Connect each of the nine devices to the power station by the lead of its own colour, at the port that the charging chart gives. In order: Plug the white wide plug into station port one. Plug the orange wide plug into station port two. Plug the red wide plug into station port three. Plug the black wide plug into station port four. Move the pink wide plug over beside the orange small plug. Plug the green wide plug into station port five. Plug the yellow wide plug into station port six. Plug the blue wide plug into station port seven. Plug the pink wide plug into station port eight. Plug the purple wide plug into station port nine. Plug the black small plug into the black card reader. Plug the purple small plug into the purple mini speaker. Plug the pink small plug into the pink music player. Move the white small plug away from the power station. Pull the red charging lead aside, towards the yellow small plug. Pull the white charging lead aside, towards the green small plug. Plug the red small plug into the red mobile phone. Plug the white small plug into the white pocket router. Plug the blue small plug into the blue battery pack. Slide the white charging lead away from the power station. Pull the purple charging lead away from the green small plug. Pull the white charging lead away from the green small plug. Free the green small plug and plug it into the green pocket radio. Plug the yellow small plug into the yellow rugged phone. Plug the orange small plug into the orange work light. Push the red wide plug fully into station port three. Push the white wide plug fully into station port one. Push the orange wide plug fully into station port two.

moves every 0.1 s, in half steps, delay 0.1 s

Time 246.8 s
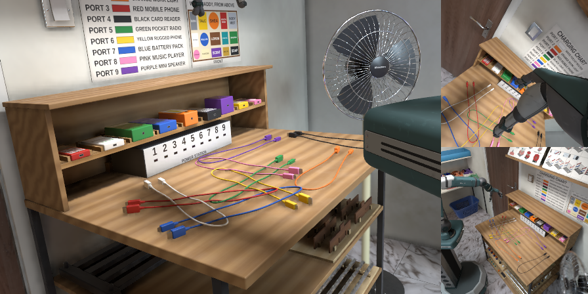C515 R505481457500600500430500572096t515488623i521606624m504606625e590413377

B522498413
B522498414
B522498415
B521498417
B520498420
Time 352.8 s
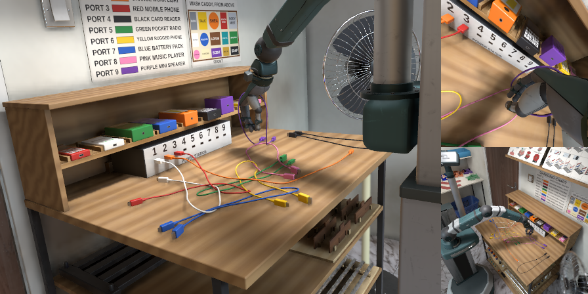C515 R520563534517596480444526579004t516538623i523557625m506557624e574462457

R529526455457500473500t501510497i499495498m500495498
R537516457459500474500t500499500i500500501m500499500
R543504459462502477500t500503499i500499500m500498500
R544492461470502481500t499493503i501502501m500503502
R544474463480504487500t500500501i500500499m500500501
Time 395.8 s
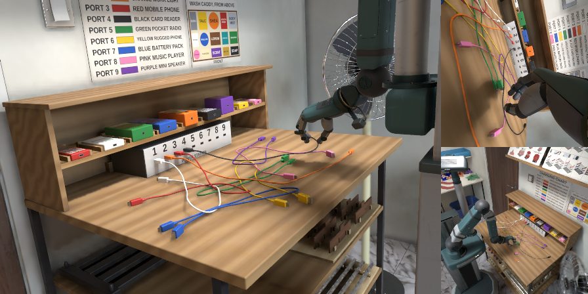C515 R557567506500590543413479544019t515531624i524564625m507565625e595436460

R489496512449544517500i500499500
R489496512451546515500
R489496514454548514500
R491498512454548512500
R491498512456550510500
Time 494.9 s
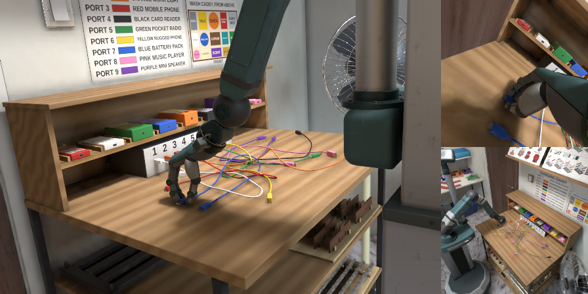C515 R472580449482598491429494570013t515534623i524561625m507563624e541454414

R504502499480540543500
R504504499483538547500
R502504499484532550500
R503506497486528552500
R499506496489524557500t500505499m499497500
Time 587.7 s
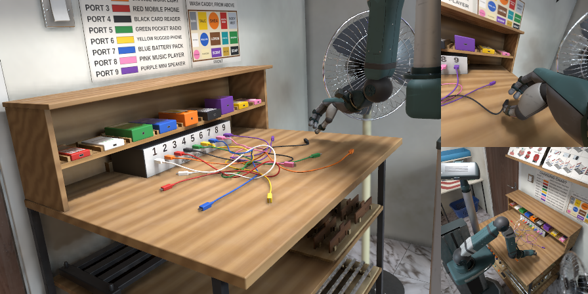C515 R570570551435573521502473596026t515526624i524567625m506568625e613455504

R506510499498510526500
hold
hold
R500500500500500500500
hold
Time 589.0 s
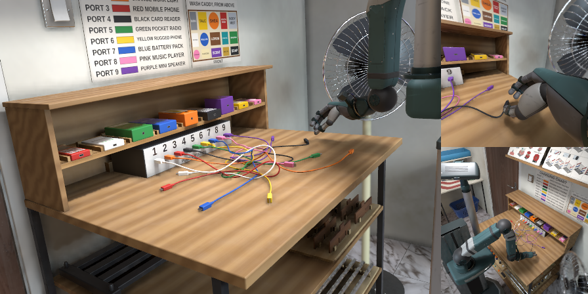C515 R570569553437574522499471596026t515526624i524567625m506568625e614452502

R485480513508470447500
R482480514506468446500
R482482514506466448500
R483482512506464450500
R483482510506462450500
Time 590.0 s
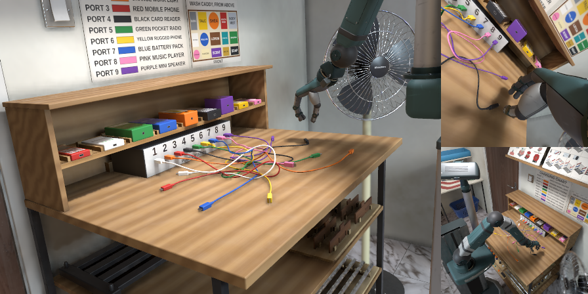C515 R564562559505599515427493567026t515526624i524567625m506568625e616440493

hold
R500500500500500500500
hold
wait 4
R499506494509492498500
R499514487519480496500
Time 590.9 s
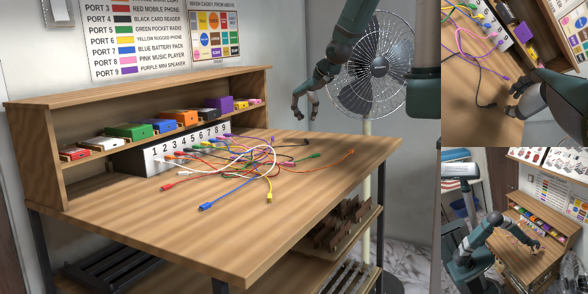C515 R564561559508598517424495564026t515526624i524567625m506568625e616440493

R498524481532470493500
R497530479541464491500
R497536477546462488500
R497538477548464489500
R499542487542472489500
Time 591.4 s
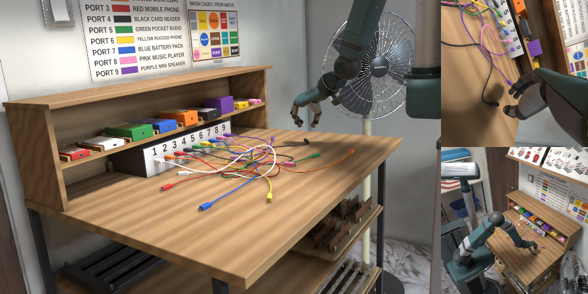C515 R563568555505587550408485536026t515526624i524567625m506568625e611446494

R499544504530482493500
R502546517515494495500
R503542521
R502532517
R500520510t500504500i500496500m500495500
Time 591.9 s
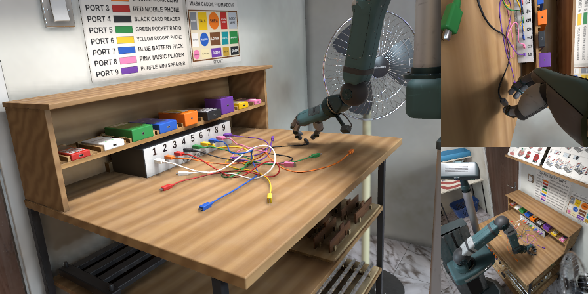C515 R563579558504576565404485523026t515526624i524567625m506568625e607457500

hold
Rt501504500m500495500
R500502500500500500500t501504500i500496500m500495500
Rt501504500i500496500m500495500
Ri500495500m500495500
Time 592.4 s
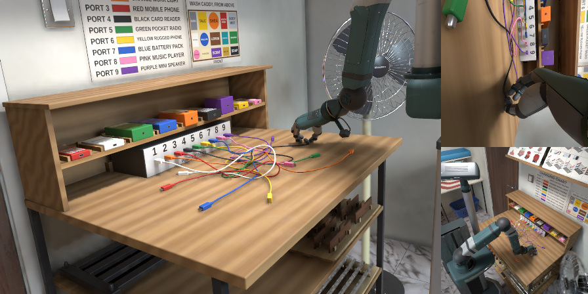C515 R563580559504575566404484523016t515531624i524564625m506561625e606458501

R502504499t500504500i500494500m500496500
Rt500504500i500494500
Rt500504500i500493499
Rt500503499i499495498m500497499
Rt500507498i499492498m500495498
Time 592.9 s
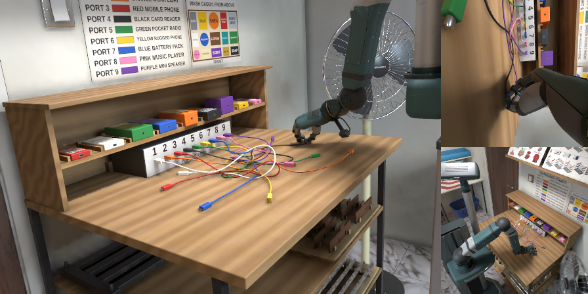C515 R563580559503575566404484523007t515536624i524561626m506556625e606458501

Rt501511496i499492497m500493497
Ri499493498
hold
hold
R504502501485506501500
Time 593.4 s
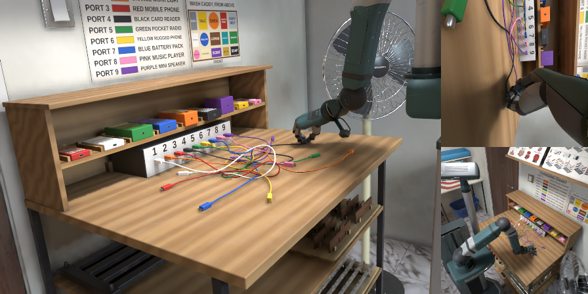C515 R563580559503575566404484523004t516538624i524559626m507555625e606458501

R501500504473514502500
R501500506458522503500
R503500507449532507500
R504502507448540512500
R504506507451546515500
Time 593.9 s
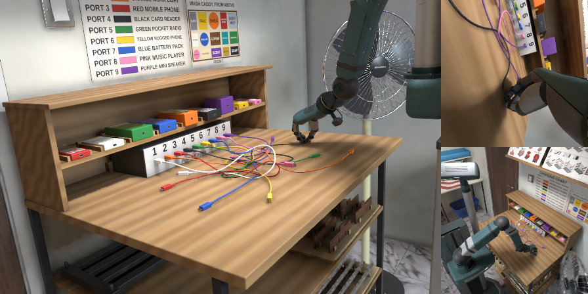C515 R563579560509591539411490544004t516538624i524558625m507555624e609453500

R505508505455548518500
R506506501459546517500
R510496494471534512500
R516484483481518502500t501509497i500497499m499494499
R529474462492496490500t500504499i501500500m499495498
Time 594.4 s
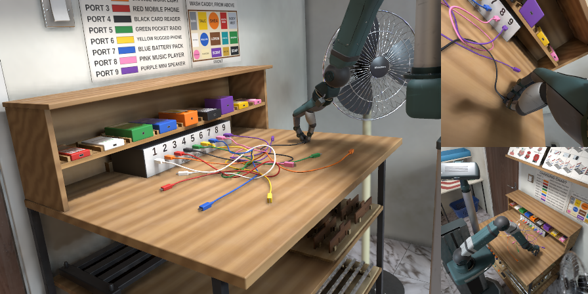C515 R564579559504600506433499574000t516540623i523555624m507555625e612451500

R540470444498480481500i500501500m499494497
R548474433500468475500
R550480434499460469500t500504499i500499500m500494497
R552488442498450463500t500505498i500497499
R554496453497442458500
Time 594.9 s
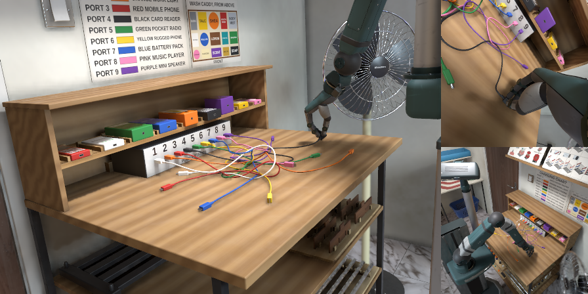C515 R576572544523597508419515556000t516540623i523555625m506555625e616439492

R556500462496434456500
R556502470494430457500t499504499i499499500
R556504480489428458500m499493497
R551506491486426462500t500506499i499498500m499495498
R544508512483426465500
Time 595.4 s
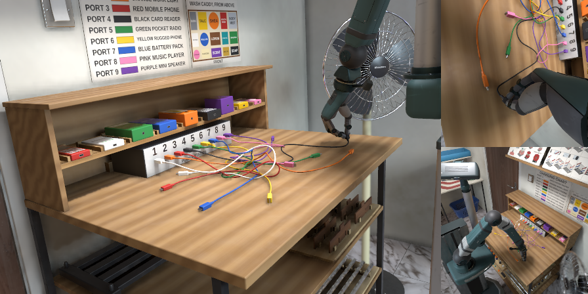C515 R591572537547585526412548500000t516540623i523554625m507554625e618438491

R538508529480426471500t500504499i500499500m500496498
R536508539477426474500t499501499i500500499m500497498
R534508541474426480500t499500500i500501500
R517508543471426483500t498499500m500498499
R493510546470428489500t499500500
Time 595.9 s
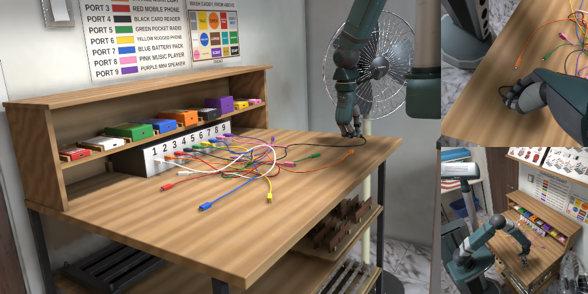C515 R600574546543580541447559440001t517539624i523555625m506554625e619446500

R462512549471428493500
R439512549474432496500
R428510545476440498500
R428510535480450499500t499500500
R434508519487466501500i501501500m500499499
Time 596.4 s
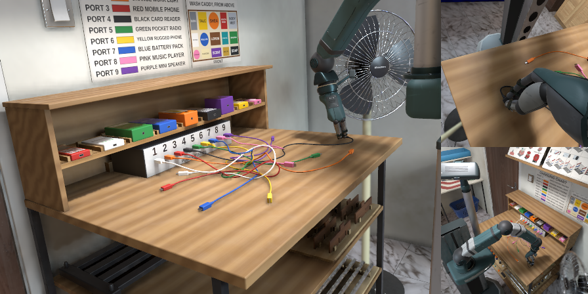C515 R587577558522589540497541409002t516538624i523555625m507554626e610465508

R439504508496480501500
R442502503500486502500i501500500m500498499
R442504501500486502500t500502499i500499500
R444504501498488500500t500503499
R444504501498488500500
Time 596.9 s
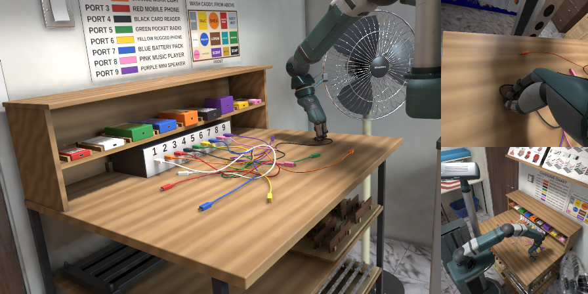C515 R573579560515591539512537408003t516537624i524556625m507554625e604473507

R444504503500488502500m499497499
R446504502500488502500
R454504502498490500500i500499500
R467504501498492500500m500498499
R483502502
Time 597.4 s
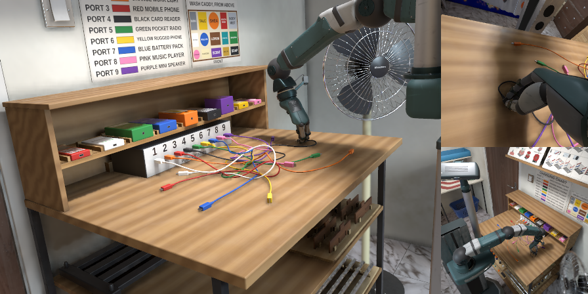C515 R558579560511592538522535409001t517538624i524555625m506554625e598487505

R496502501t498501500
Ri500501500
Rt498500500m500499499
Rt499500500m500499500
Ri500499500
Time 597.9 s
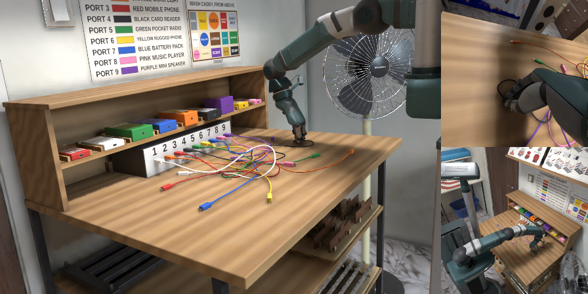C515 R556579560510592538523535409001t517538624i524556625m506554625e597490505

Rt500499500i500501500m500501500
Rt500496500i500503500m500503500
Rt500494500i500505500m500505500
hold
Rm500503500
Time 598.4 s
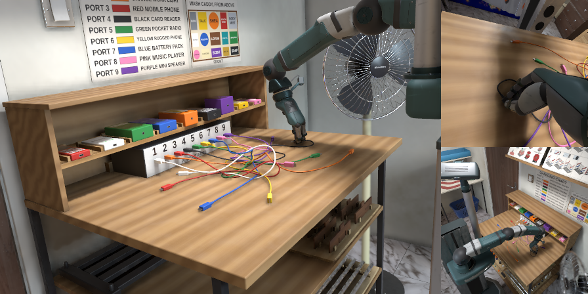C515 R556580560510592538523535409008t517535624i524559625m506557626e597490505

hold
Rt499494500i500505500m500509500
R500498500t498491500i500506500m500512500
R500494500t498493500i500506500m500513500
R500484500502502500500t499498500m500510500
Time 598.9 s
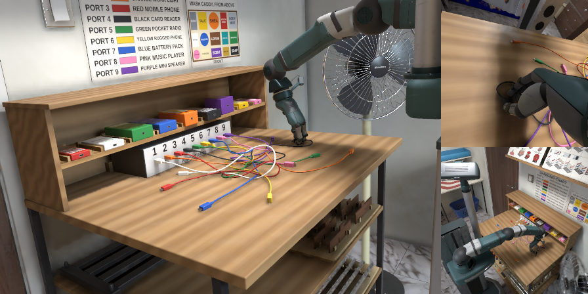C515 R556579561510592538523535409023t516527624i524565625m506565625e597489505

R500474498504506501500m500506500
R503468497512522503500m500499500
R505470495521540505500m500496500
R507478496531560509500t499500500
R509484496534574514500m500497500
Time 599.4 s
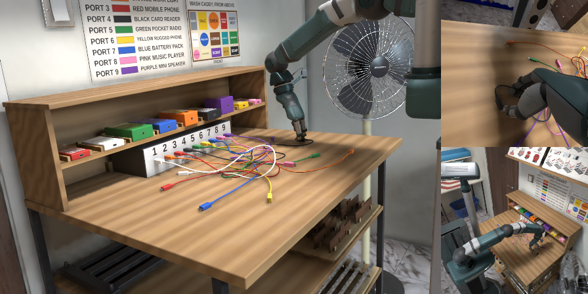C515 R557573560517587546503546411027t516526624i524567625m506570625e599474503

R509490496533582518500
R511492498530584521500
R511492498527584527500
R510492500524582530500
R511492498519582533500
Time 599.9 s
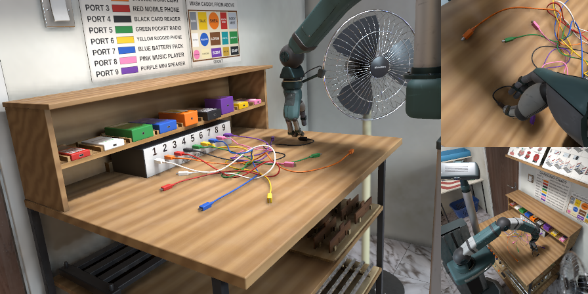C515 R560570560538579548438560450026t515526624i524567625m506568625e604457499

R511494498516582537500
R511494498513580540500
R513494499510578544500
R515496499507578549500
R515496499504576552500
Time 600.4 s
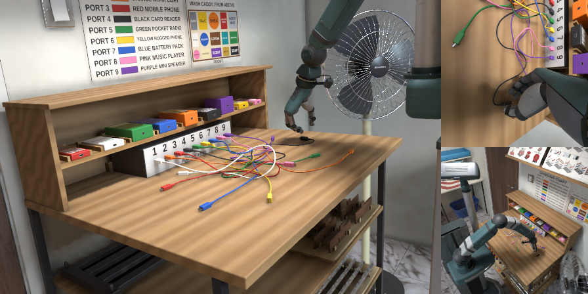C515 R564569559536588529407533516026t515526624i524567625m506567625e611447496

R515496499502574554500
R518498500501570558500
R521502499500568562500
R521502499497564565500
R521502499496560569500
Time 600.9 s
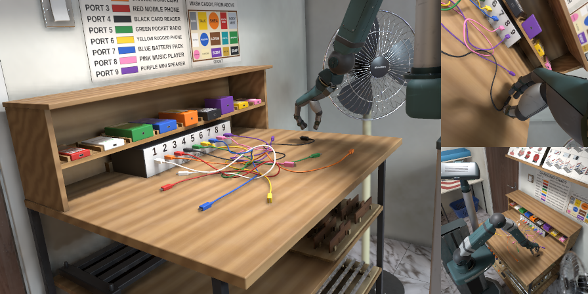C515 R567569558500599516431489572026t515526624i524567625m506567625e616444496

R521506497496556571500
R521510497493552574500
R521512497492548578500
R522516495492544580500
R522518495492536580500
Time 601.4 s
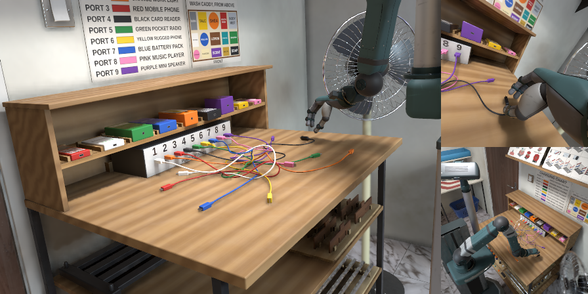C515 R570570558447582523489467594026t515526624i524567625m506567625e615454504

R517518496492526568500
R511516498494518550500
R506510499498508528500
hold
hold
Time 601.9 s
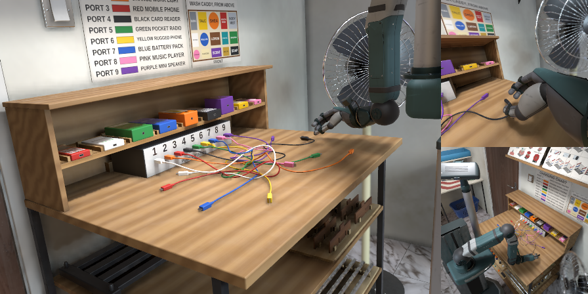C515 R572572557421553531520474595026t515526624i524567625m506567625e613466510

hold
hold
R500500500500500500500
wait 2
R500486500
R500470500
R500464500
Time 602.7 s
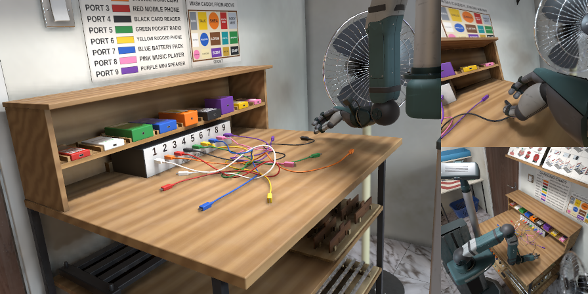C515 R572570557421553531520474595026t515526624i524567625m506567625e613465510

R500466500
R500478500
hold
hold
hold
B497500500
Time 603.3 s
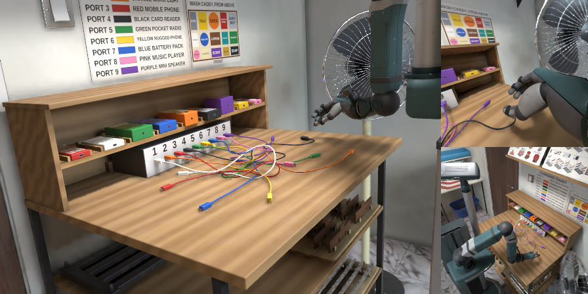C515 R572565557421553531520474595026t515526624i524567625m506567625e614459507

B488500500
B475500500
B462500500
B451500500
B442500500
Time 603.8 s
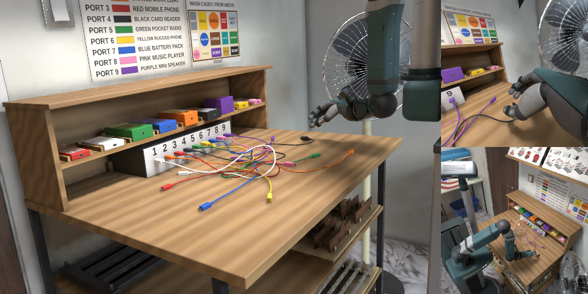C515 R565565548421553531520474595026t515526624i524567625m506567625e605459496

B437500500
B434500501
B435500501
B438500500
B445500500
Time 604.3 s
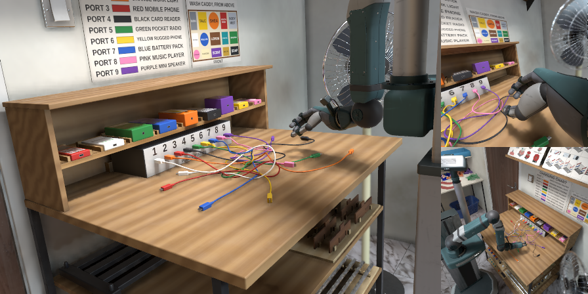C515 R545565522421553531520474595026t515526624i524567625m506567625e585459469

B453500500
B465500500
B478500500
hold
hold
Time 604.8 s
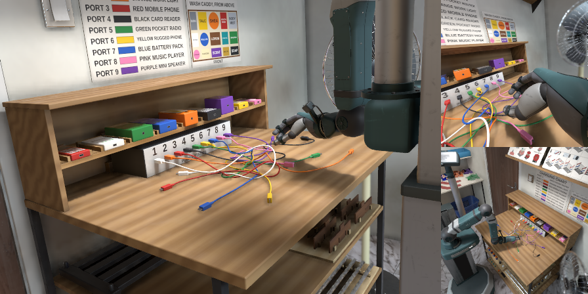C515 R533565506421553531520474595026t515526624i524567625m506567625e575459457

hold
hold
R501500502
R512502517500504500500
R526506537502508500500
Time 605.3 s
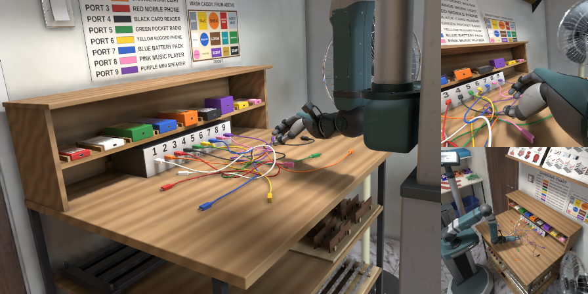C515 R533565507421553531520474594026t515526624i524567625m506567625e576459457

R542508559502512499500
R556510577502516499500
R565512583502518499500
R569512584503518497500
R569512582503518497500
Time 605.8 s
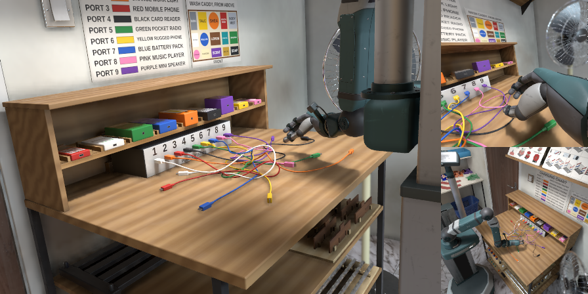C515 R546567525426553542532472591026t515526624i524567625m506567625e585464464

R572512580505518497500
R574512581505516497500
R574512579503516497500
R576510577502516499500
R577510574502516499500
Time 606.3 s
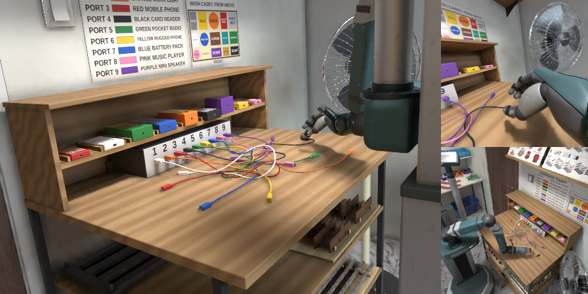C515 R564571546434553554544469584026t515526624i524567625m506567625e595471471

R566508561503512497500
R550506542503510497500
R528502521
R513500507500502500500
hold
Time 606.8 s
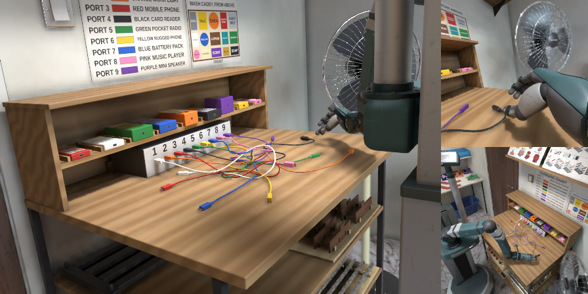C515 R576572558440553560550466580026t515526624i524567625m506567625e601474473

hold
hold
R500500500
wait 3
R490506508
R480512516500498500500
R467520525500496500500
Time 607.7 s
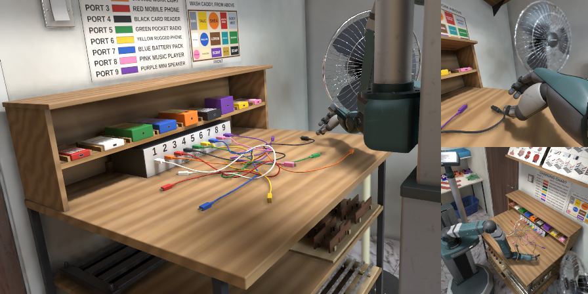C515 R575573559439553560550467580026t515526624i524567625m506567625e600476473

R462524530500494500500
R467524527
R475524521500496500500
R485520513
R492512508t500504500i500496500m500496500
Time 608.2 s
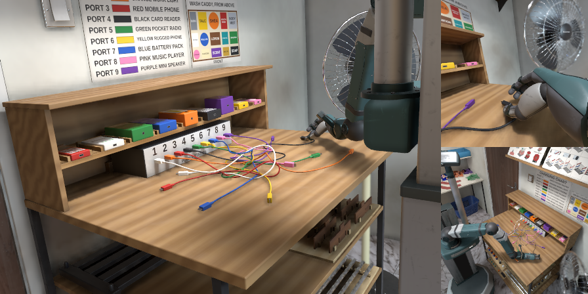C515 R566579566437553557547467582026t515526624i524567625m506567625e597485474

R497508503
Ri500496500m500496500
R500506500t499502500i500496500m500496500
Ri500496500m500496500
Rt498502500i500496500m500496500
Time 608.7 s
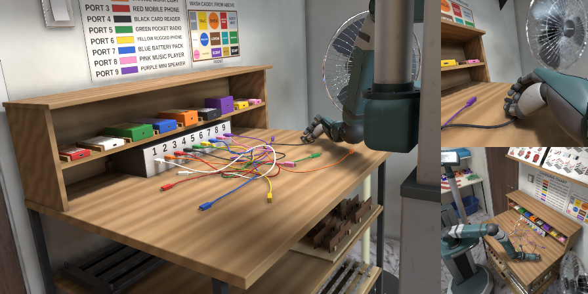C515 R565581566437553557546467582015t517532624i524562625m506562625e596486475

Rt498501501i500495500m500496500
Rt498502501i500495500m500496500
Rt498502500i500495500m500496500
Rt498504500i499500500m500501500
Rt498503499i499498499m500499499
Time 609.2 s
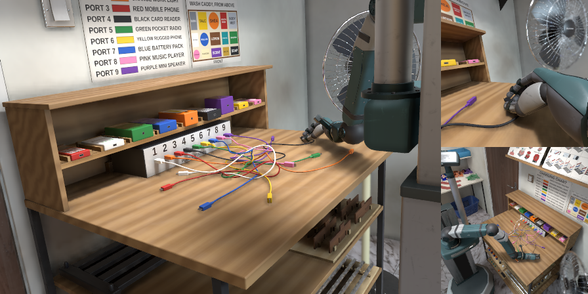C515 R565581567437552557546467582008t517534624i524557626m506558625e596486475

Rt499508497i499496498m500496498
Rt500514495i499492497m499492497
Rt501515494i499492497m499491496
R502498499t500513495
R502474499
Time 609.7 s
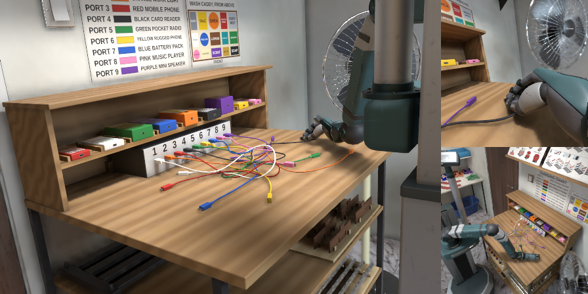C515 R565581567437552557546466582000t517540623i523552624m506558625e596486475

R502450500
R500456500t500510497i499497499m500492497
R498482500t499507498i499498500m500493498
hold
Ri499497499
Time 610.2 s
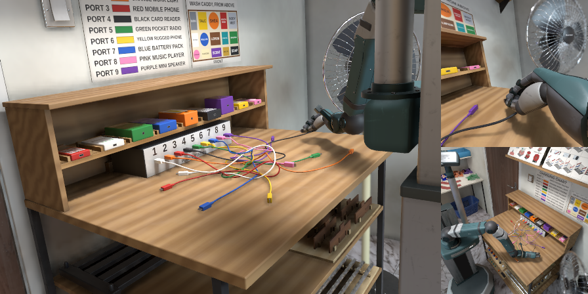C515 R566574567437553557547467582000t517540623i523551624m506558626e597480473

Rt499509497m500492497
hold
R496494493
R486484482500498500500
R473470467500494500500
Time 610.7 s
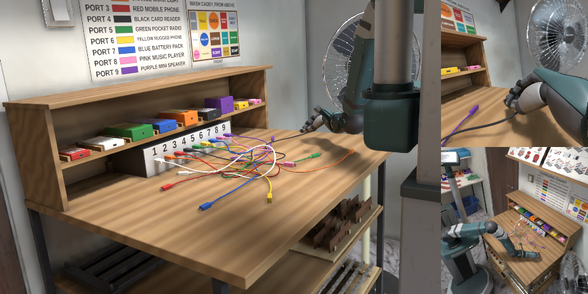C515 R565573566437553557546467582000t517540623i523550624m507557626e596478473

R458456451500492500500
R448448441500490500500t500510496i499497499m499492496
R445448436500488500500t500512496i499496499m499491496
R442456433500486500500t500514495i499495498m499490495
R438468432500486500500t500515494
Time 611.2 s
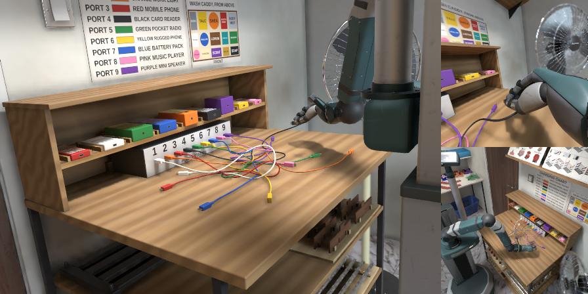C515 R554561552432553551539466586000t517540623i523550624m506557626e590463466

R432478429500484500500i499494498m499489495
R430482428500484500500i499495498
R431484426500484500500
R433486427500484502500
R439488436500486502500t500513495i499496498m500490495
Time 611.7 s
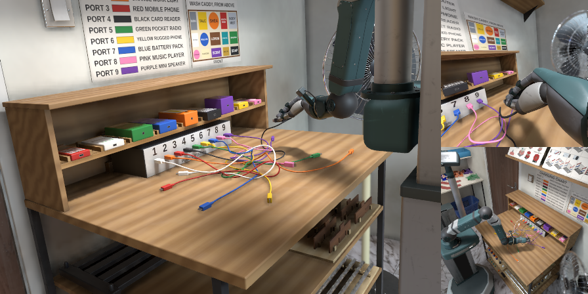C515 R537556533426553542527466590000t517541623i523549624m506557626e582456459

R452492450500488500500t500515494i498495498m500489495
R468494468500492500500t499509497i499497499m500492497
hold
R495498495m499492496
hold
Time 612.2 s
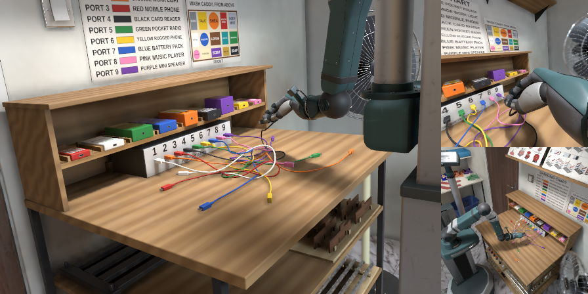C515 R529554524423553536521467592000t517540624i523549624m507557626e579455456

R498500500
hold
hold
B507500500
B520500500
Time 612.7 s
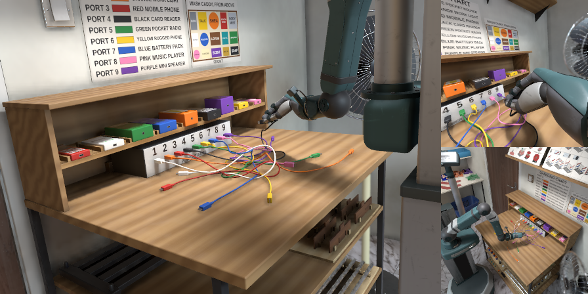C515 R528554524423553536520467592000t517540624i523549624m507557626e579455457

B534500500
B546500500
B555500500
B562500500
B563500499
